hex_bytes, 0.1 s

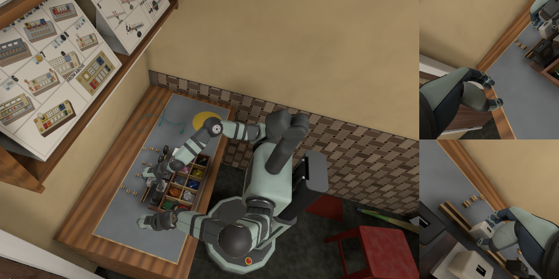R -187 1160 551, -1 100 -2, -96 0 28, 32, tips 13 17 105, 20 61 106, 5 61 105, -8 33 56. L -147 1064 307, -1 100 0, 98 1 -21, 32, tips 13 -17 104, 20 -62 105, 5 -62 106, -8 -34 55. Base. Camera 1224, 8 81 58, 99 -10 0

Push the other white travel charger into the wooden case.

800800800800800800B338008268008007CD8008007DA80080080080080080080080080080098C800800800800800800800800800800800800800800800
